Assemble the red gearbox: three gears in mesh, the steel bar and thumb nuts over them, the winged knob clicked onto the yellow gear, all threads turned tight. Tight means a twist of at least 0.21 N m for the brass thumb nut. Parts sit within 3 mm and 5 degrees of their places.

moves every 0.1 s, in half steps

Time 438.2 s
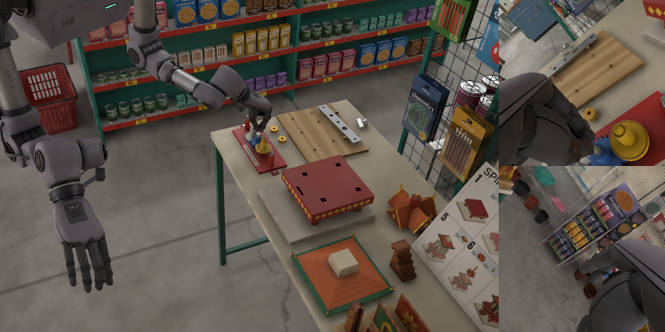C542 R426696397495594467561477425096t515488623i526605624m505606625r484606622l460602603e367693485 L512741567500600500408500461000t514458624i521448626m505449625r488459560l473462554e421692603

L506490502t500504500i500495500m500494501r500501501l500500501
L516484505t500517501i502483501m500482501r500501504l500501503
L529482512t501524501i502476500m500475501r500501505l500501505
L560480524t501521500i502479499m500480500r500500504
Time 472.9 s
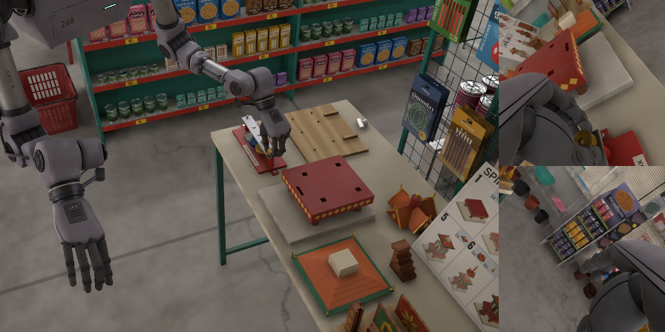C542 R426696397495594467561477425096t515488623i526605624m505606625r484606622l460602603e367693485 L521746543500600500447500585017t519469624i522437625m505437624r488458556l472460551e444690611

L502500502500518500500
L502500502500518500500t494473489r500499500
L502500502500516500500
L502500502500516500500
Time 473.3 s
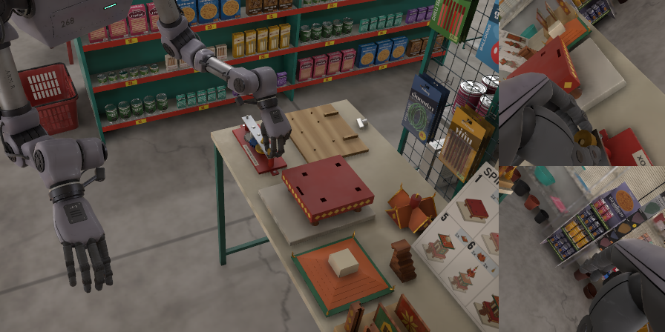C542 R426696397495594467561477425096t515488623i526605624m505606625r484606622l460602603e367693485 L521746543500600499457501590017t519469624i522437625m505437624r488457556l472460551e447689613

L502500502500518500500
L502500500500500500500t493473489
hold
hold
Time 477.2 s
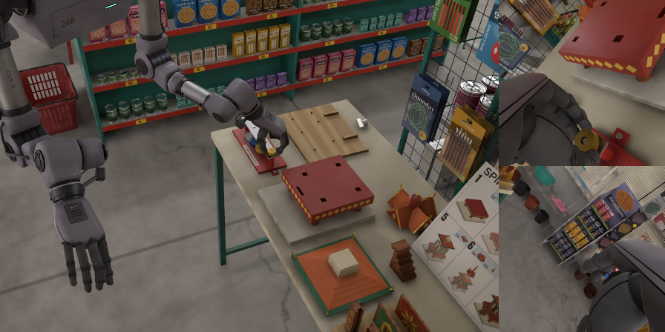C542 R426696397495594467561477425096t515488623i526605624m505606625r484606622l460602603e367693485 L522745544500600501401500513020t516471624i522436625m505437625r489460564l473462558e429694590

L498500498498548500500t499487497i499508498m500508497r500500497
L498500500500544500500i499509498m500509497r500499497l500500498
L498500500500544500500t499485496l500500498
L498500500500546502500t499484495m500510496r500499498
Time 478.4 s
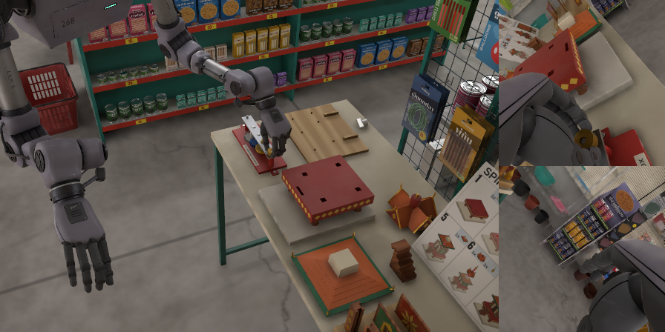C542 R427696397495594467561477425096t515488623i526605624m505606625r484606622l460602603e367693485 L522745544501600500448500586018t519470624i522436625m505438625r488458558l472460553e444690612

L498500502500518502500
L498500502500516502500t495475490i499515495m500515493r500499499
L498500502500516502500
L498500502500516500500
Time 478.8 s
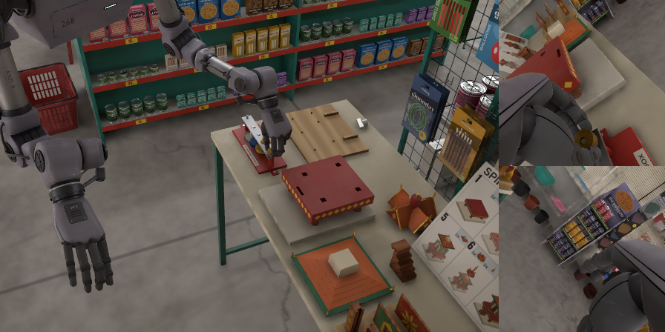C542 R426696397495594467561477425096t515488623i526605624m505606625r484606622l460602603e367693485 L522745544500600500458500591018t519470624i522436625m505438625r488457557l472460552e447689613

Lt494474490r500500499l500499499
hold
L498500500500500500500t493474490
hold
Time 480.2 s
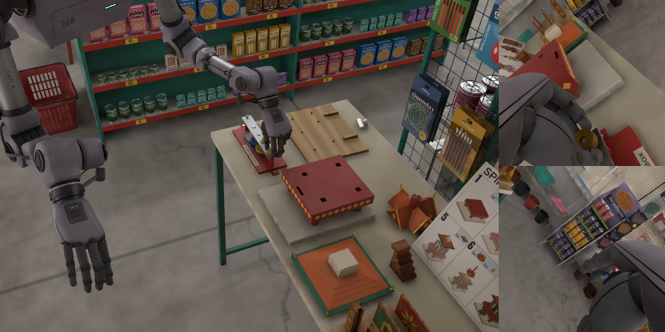C542 R426696397495594467561477425096t515488623i526605624m505606625r484606622l460602603e367693485 L522745544501600500460501591023t519472624i522434625m505435625r488457556l472459551e448689614

Lt497508500i501493500m500491500r500501504l500501503
Lt497510500i501491500m500488500r500501505l501502505
Lt497507500i501494500m500492500r500501505l501502506
Lm500498500r500501505l500502505
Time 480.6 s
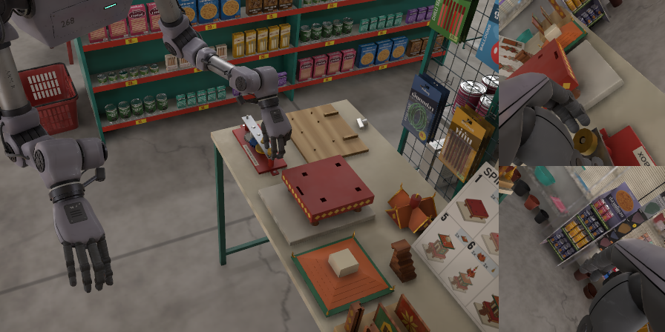C542 R426696397495594467561477425096t515488623i526605624m505606625r484606622l460602603e367693485 L522745544500600500460501592042t516481624i523425625m505424625r488458561l473462556e448689614

Lt499500500r500501505
Lr500501504l500500502
L500498500l500500501
L500496500
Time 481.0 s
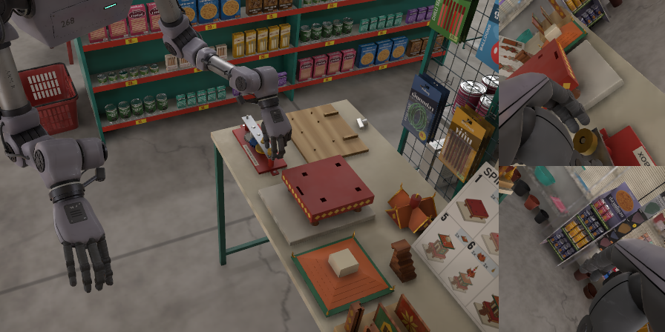C542 R426696397495594467561477425096t515488623i526605624m505606625r484606622l460602603e367693485 L522745544500600500460501592041t515481624i523425625m505425625r489460566l473462559e448689614

L500494500
L500490500
L500480500
L500472500
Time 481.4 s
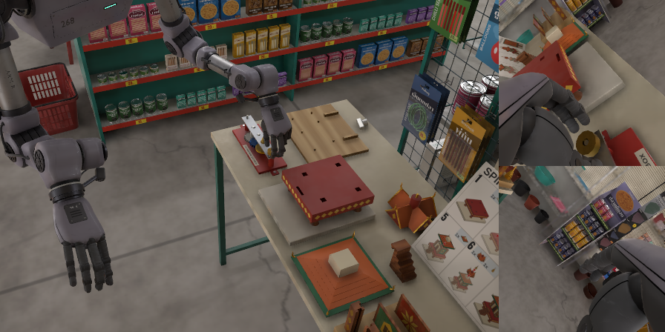C542 R426696397495594467561477425096t515488623i526605624m505606625r484606622l460602603e367693485 L521743544501600499460501592041t515481624i523425625m505425625r489460566l473462559e448688615

L500466502
L500466506500498500500
L501474512
L502482526500496500500
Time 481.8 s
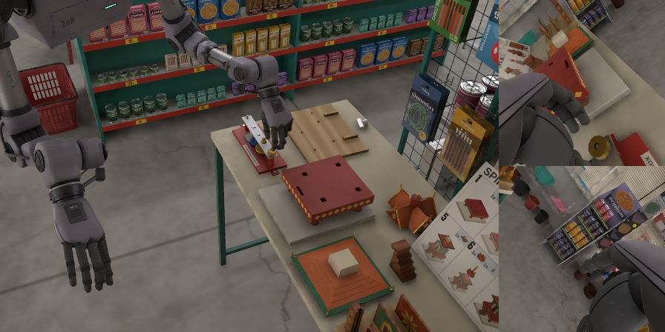C542 R426696397495594467561477425096t515488623i526605624m505606625r484606622l460602603e367693485 L522736545501600499459501591041t515481624i523425625m505425625r489460566l473462559e450687619

L506488556500494502500
L507494584500490502500
L511504602500486500500
L509514604500484500500
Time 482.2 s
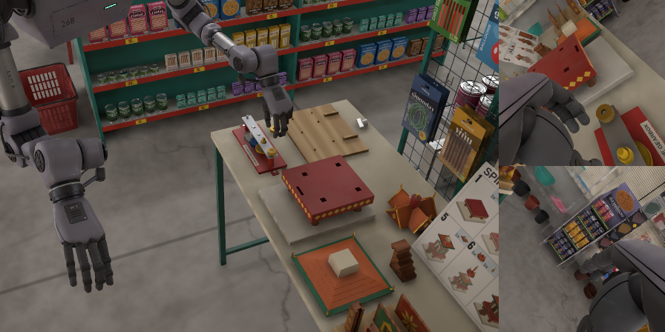C542 R426696397495594467561477425096t515488623i526605624m505606625r484606622l460602603e367693485 L523735560500600500453500588041t515481624i523425625m505425625r489460566l473462559e455674638

L507522602500484500500
L508528600500484500500
L508538598500486500500
L508544588500488500500
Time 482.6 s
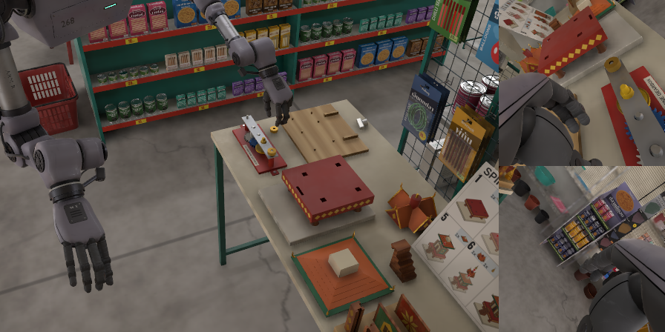C542 R426696397495594467561477425096t515488623i526605624m505606625r484606622l460602603e367693485 L525741581500600500443500582041t515481624i523425625m505425625r489460566l473462559e459658652

L506540560500492500500
L502532532502494500500
L501520510
L500512504
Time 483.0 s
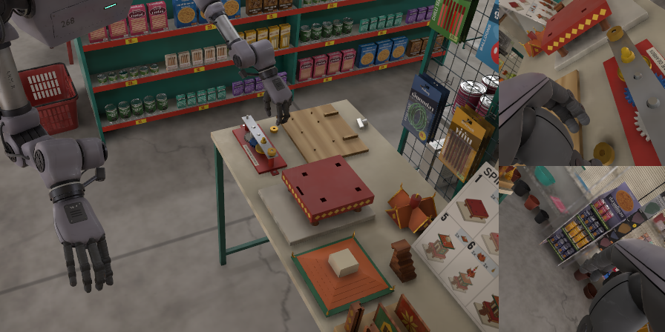C542 R426696397495594467561477425096t515488623i526605624m505606625r484606622l460602603e367693485 L526748590500600500439500580041t515481624i523425625m505425625r489460566l473462559e457657653

hold
hold
hold
L500510498
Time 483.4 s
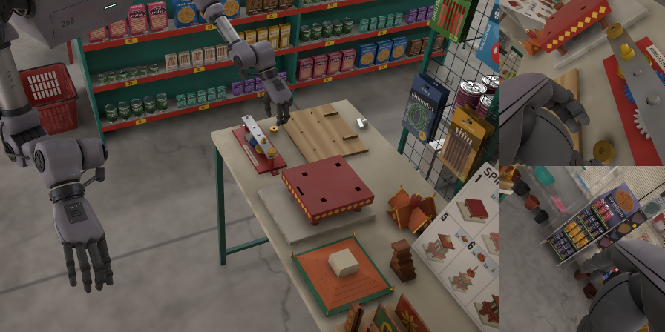C542 R426696397495594467561477425096t515488623i526605624m505606625r484606622l460602603e367693485 L526748590500600500439500579041t515481624i523425625m505425625r489460566l473462559e457658653

L500520498
L500532498
L500538500498498500500
L500536500
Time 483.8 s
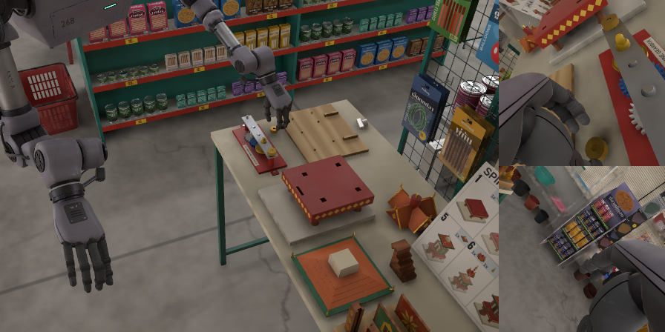C542 R426696397495594467561477425096t515488623i526605624m505606625r484606622l460602603e367693485 L526754590500600500439500579041t515481624i523425625m505425625r489460566l473462559e454664649

L500530500
L500522500
L500514500
L500506500
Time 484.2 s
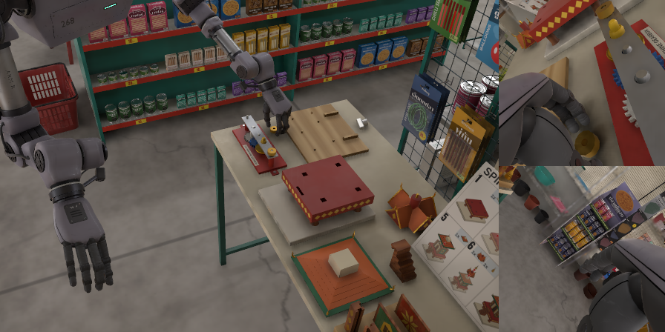C542 R426696397495594467561477425096t515488623i526605624m505606625r484606622l460602603e367693485 L526759590500600499439500579041t515481624i523425625m505425625r489460566l473462559e453668645

hold
hold
L500500500t500499500i500502500m500502500
Lt500496500i500505500m500505500
hold
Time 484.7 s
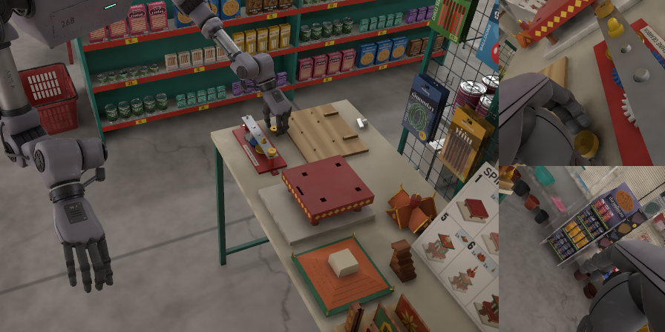C542 R426696397495594467561477425096t515488623i526605624m505606625r484606622l460602603e367693485 L526759590500600500439500579036t515479624i523428625m505428625r489460566l473462559e453668645

Lt500496500i499505500m500505500
Lt500497500i499505500m500505500
Lt500497500i499505500m500505500
Lt500497500i499506500m500505500
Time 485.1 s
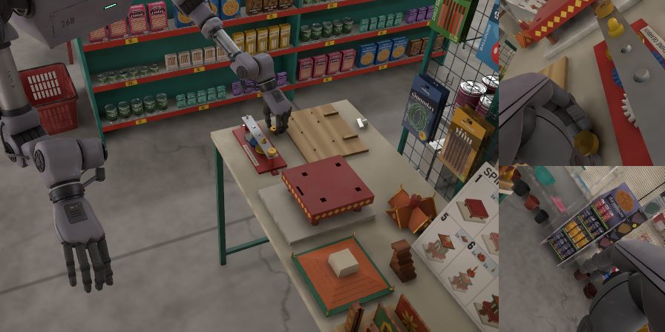C542 R426696397495594467561477425096t515488623i526605624m505606625r484606622l460602603e367693485 L526759590500600499439500579026t515475624i522434626m505434625r489460566l473462559e453668645

Lt500497500i499506500m500505500
Lt500496500i499506500m500505500
Lt499500500i500502500m500501500
Lt500494499i500503499m500502499
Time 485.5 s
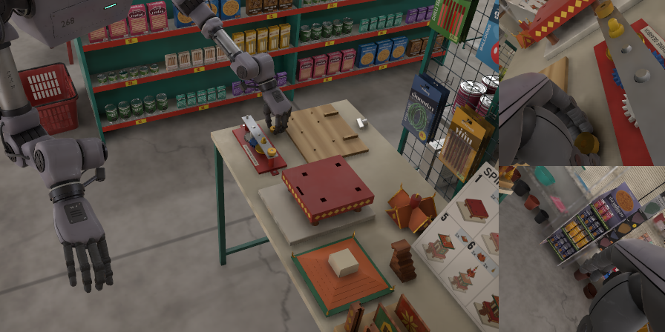C542 R426696397495594467561477425096t515488623i526605624m505606625r484606622l460602603e367693485 L526759590500600499439500579023t515475625i522438626m505437626r489460566l473462559e453668645

Lt501488497i500505498m500504498r500500497l500500498
L500498500t502485496i500506497m500506497
L500486500r500500497l500500497
L500472500500498500500t502486497i499508498m500507498r500500497
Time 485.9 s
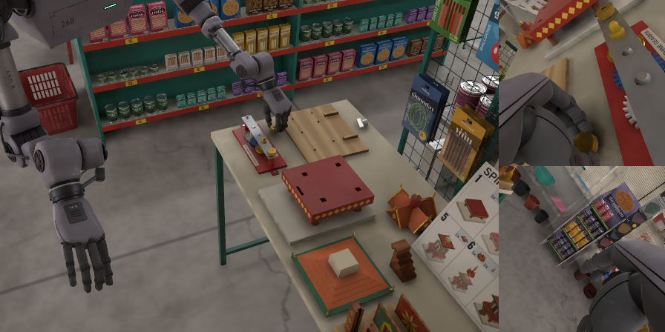C542 R426696397495594467561477425096t515488623i526605624m505606625r484606622l460602603e367693485 L526757590500600499439500579020t515473624i522438625m505438625r489460563l473462557e453667646

L496464500500478502500m500507497l500500498
L490462501502456502500t501486497r500500497l500500498
L482466499500440500500r500499497l500500498
L478468499500434498500
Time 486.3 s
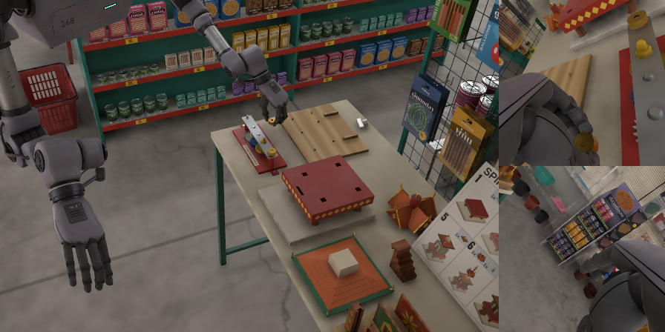C542 R426696397495594467561477425096t515488623i526605624m505606625r484606622l460602603e367693485 L523750590499600500417499555020t515473624i522439626m505438625r488459559l473462554e448665649

L478472499500428498500m500507498r500499497l500499498
L478476499500428500500
L478478497500426500500
L478480499500428500500m500507497r500499499l500499498
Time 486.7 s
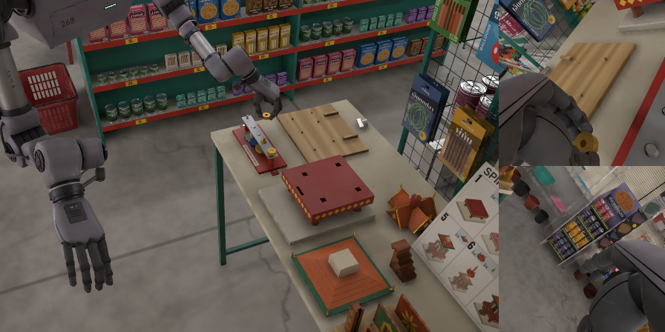C542 R426696397495594467561477425096t515488623i526605624m505606625r484606622l460602603e367693485 L519745590500600500400500507020t515473624i522439626m505438626r488458556l473461552e437670645

L476482500500428500500
L476484500500428500500
L474484498500426500500
L474486498502428502500
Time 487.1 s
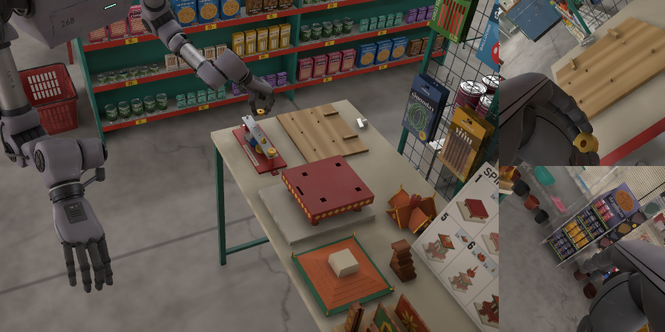C542 R426696397495594467561477425096t515488623i526605624m505606625r484606622l460602603e367693485 L514741590500600499410500457020t515473624i522439626m505438625r488457556l472461551e428680633

L470486498502428502500
L470486498500428502500
L464488498500428502500
L462490498502432502500
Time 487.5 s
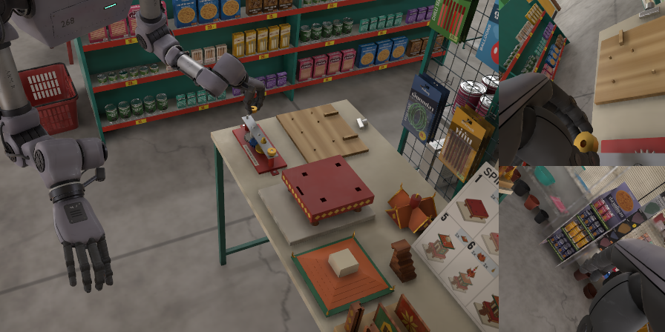C542 R426696397495594467561477425096t515488623i526605624m505606625r484606622l460602603e367693485 L507738590501600499442500418020t515473624i522439626m505438625r488457556l472461551e425687619

L468496498502450502500
L480502499500470502500
L490506501500484502500t502485496l500499500
L496508500500492502500
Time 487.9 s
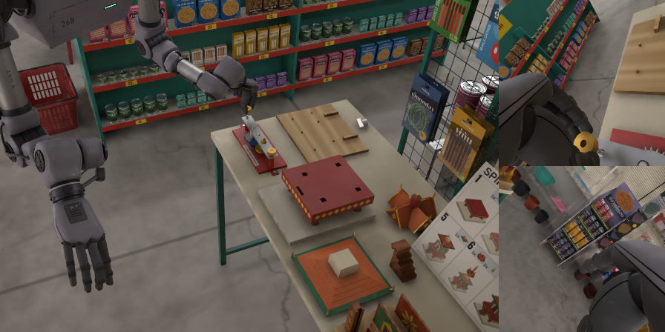C542 R426696397495594467561477425096t515488623i526605624m505606625r484606622l460602603e367693485 L503738590500600500461500408020t515473624i522439626m505438625r488457556l472460551e425690613

L498510498
L500512500
L500508500
hold
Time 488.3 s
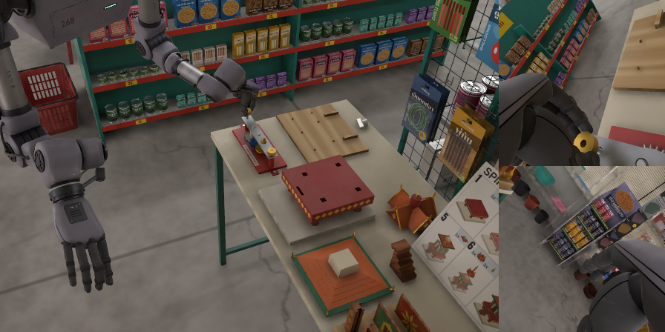C542 R426696397495594467561477425096t515488623i526605624m505606625r484606622l460602603e367693485 L503740590500600500461500408020t515473624i522439626m505438625r488457556l472460551e425690612

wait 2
L500502500
L502504498500498498500
L502506498
L502508498
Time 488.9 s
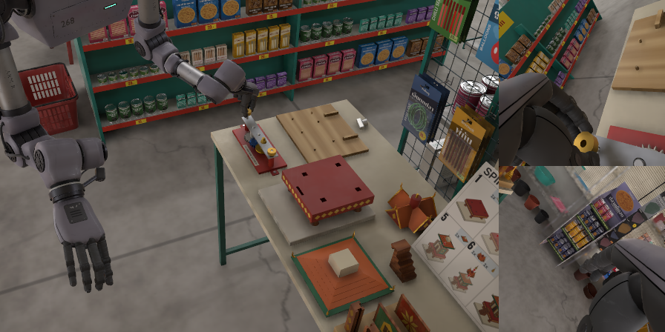C542 R426696397495594467561477425096t515488623i526605624m505606625r484606622l460602603e367693485 L503741590501600500462500408020t515473624i522439626m505438625r488457556l472460551e425690612

L502510500
L500512502
L500512500
L500512500
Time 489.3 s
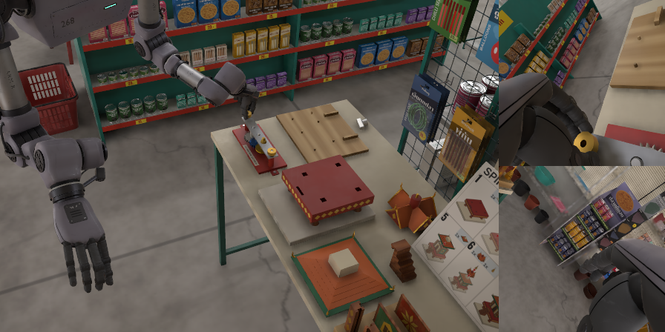C542 R426696397495594467561477425096t515488623i526605624m505606625r484606622l460602603e367693485 L503743590501600500462500408020t515473624i522439626m505438625r488457556l472460551e424690611

L500510500
L500510500
L500500500
hold
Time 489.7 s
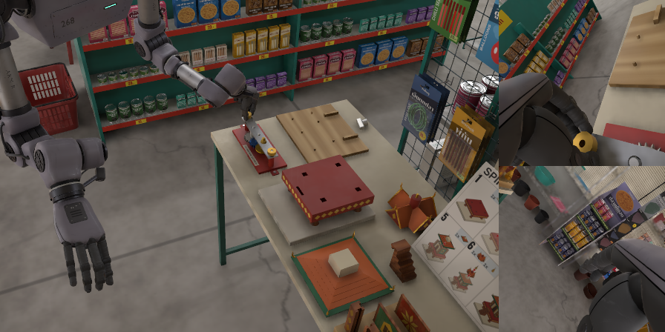C542 R426696397495594467561477425096t515488623i526605624m505606625r484606622l460602603e367693485 L503744590501600500462500408019t515473624i522439625m505438625r488457556l472460551e424690611

hold
hold
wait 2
L500500500498518500500t503483495i499508497m500508497
L500500498498538500500t503480494i499509497m500509497
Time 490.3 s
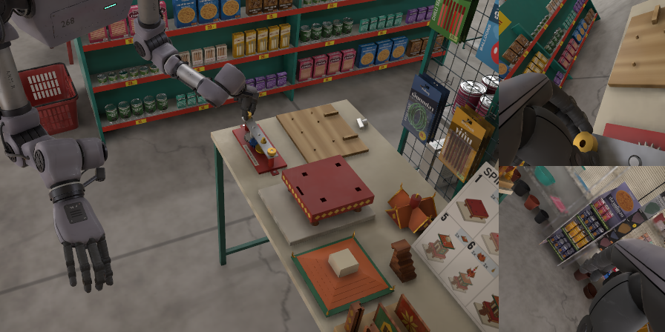C542 R426696397495594467561477425096t515488623i526605624m505606625r484606622l460602603e367693485 L503744590501600499458500409019t516473624i522439626m505438625r488457556l472460551e424690612

L500500498500564500500
L500500498500588500500t501480494i499510497
L500500498500602500500
L498500498498600500500
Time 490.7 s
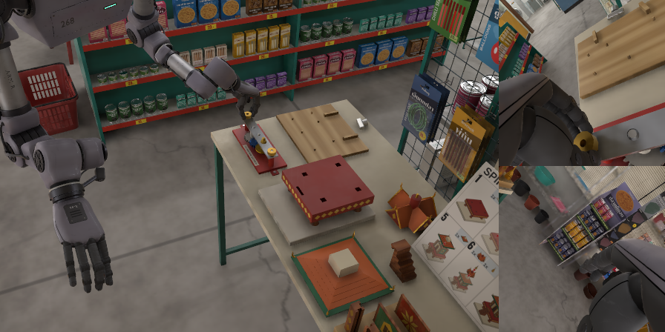C542 R426696397495594467561477425096t515488623i526605624m505606625r484606622l460602603e367693485 L503744590500600500415500447019t517473624i522439626m505439625r488457556l472460551e417683625

L498500498498582498500
L498498498498560500500
L498500500498534500500
L500500500
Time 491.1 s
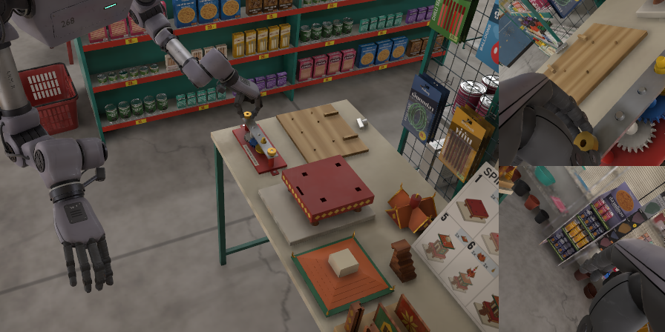C542 R426696397495594467561477425096t515488623i526605624m505606625r484606622l460602603e367693485 L503744589500600499401500489019t517472624i522439626m505439626r488457556l472460551e418675638

hold
hold
L502500500t500485496i499508498m500507497
L506500502502500500500t500495499i500503499m500502499
L510500503t500501500i500499500m500499500
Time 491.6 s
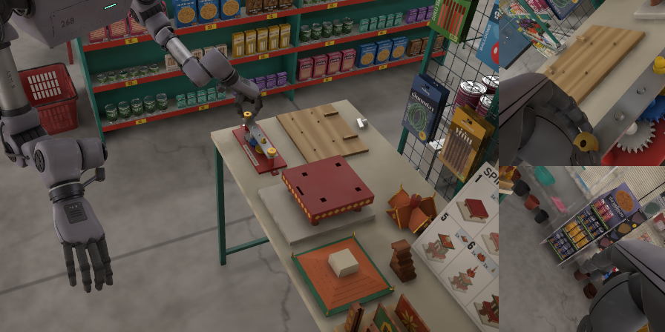C542 R426696397495594467561477425096t515488623i526605624m505606625r484606622l460602603e367693485 L503744589500600499401500490020t516474625i522439626m505439625r488457556l472460551e418674639

L517498509
L520498525i500498500m500498500
L515500541t500496499i500498500m500498500
L478500535t499494499i500496500m500496500
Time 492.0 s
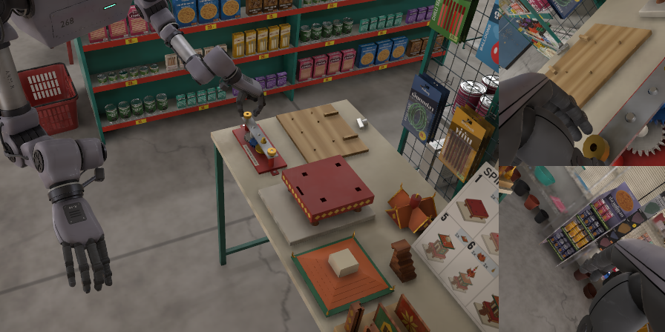C542 R426696397495594467561477425096t515488623i526605624m505606625r484606622l460602603e367693485 L506744593500600500401500490030t517482625i522438626m505437625r488457556l472460551e423671644

L445500514t499496498i501492500m500493500r500501503l500501502
L454502477t499500499r500502506l500501504
L491502450t499501500r500503507l500501504
L512500431t499499501r500501506l500501505
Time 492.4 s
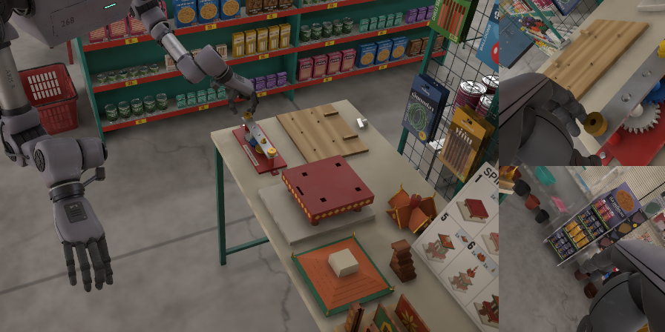C542 R426697398495594467561477425096t515488623i526605624m505606625r484606622l460602603e367693485 L499744592500600500401500489036t516478624i523424626m505430625r489460561l473461554e415672640

L504502430i499507499r500500504l500501504
L526504464i500505499l500501504
L555504509i500501500m500507499r500500502
L546498537m500502500
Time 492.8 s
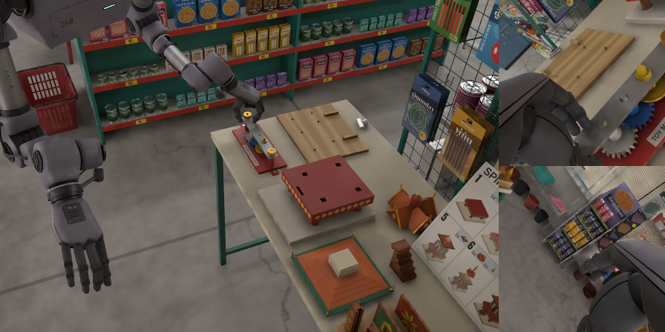C542 R426696396495594467561477425096t515488623i526605624m505606625r484606622l460602603e367693485 L505744584500600500401500490031t515476625i522431625m505430625r489460565l473462559e418679633

L505496544
L487502547
L493502555t493498499
L475500544t493494499
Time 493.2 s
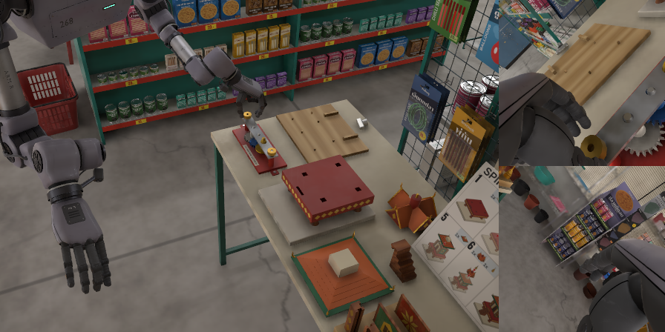C542 R426696396495594467561477425096t515488623i526605624m505606625r484606622l460602603e367693485 L505744593500600500401500489037t517482625i523430626m505431625r489460566l473462559e423671643

L447498513t495492498
L454502475t500498500
L493502450
L512500433
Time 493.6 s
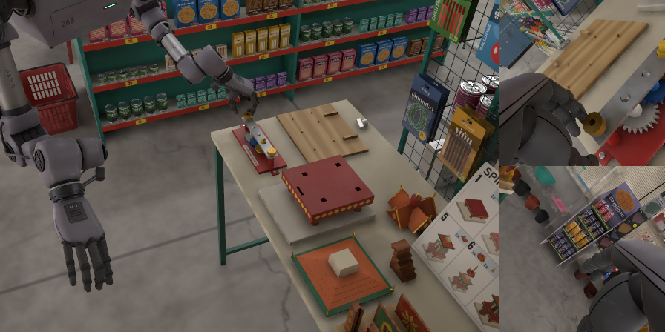C542 R426697398495594467561477425096t515488623i526605624m505606625r484606622l460602603e367693485 L499744592500600500401500489034t514476624i523423626m505431626r489460566l473462559e415672640

L504502432t501501500i499508499
L524502466i500505499
L554502505i500501500m500506498
L544498533
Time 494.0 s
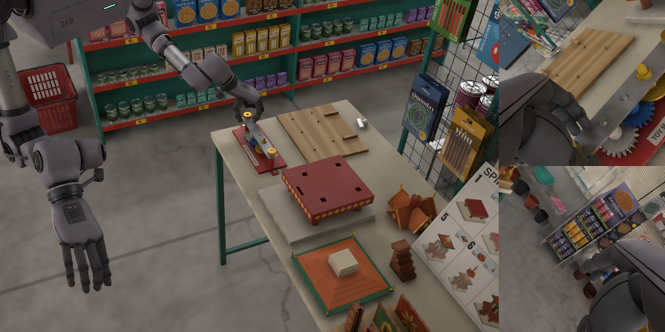C542 R426696397495594467561477425096t515488623i526605624m505606625r484606622l460602603e367693485 L505744584500600500401500490031t515476624i522431625m505430625r489460566l473462559e418679633

L509498544i500499500
L489502549m500499500
L494502557t494497500
L475500544t493493499
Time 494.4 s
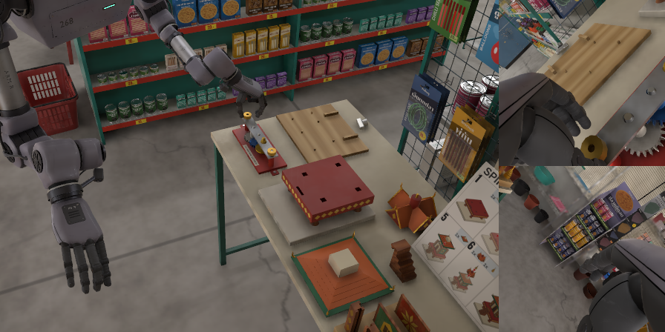C542 R426696397495594467561477425096t515488623i526605624m505606625r484606622l460602603e367693485 L505744593500600500401499489037t517483625i522430625m505430625r489460566l473462559e423671643

L445498514t496491499
L452502473t500498499
L491502450
L512500433t502501500
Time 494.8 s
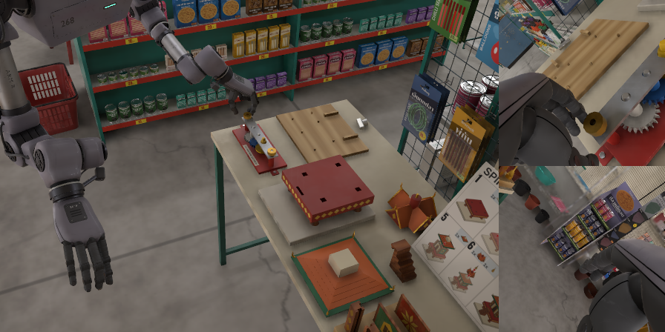C542 R426697398495594467561477425096t515488623i526605624m505606625r484606622l460602603e367693485 L499744593500600500401500489033t514475624i523423626m505430625r489460566l473462559e415672640

L504502430i499508499
L526502464i499506499m500503500
L554502505t500501500i500501500m500507499
L546498535i500499500
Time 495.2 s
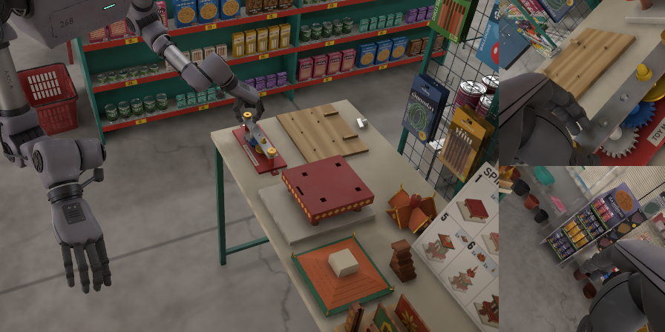C542 R426696396495594467561477425096t515488623i526605624m505606625r484606622l460602603e367693485 L505745584500600500401500490030t515476624i522432625m505430625r489460566l473462559e418679633

L507498544m500501500
L489502549
L493502555t494498500m500499500
L475500544t493494499
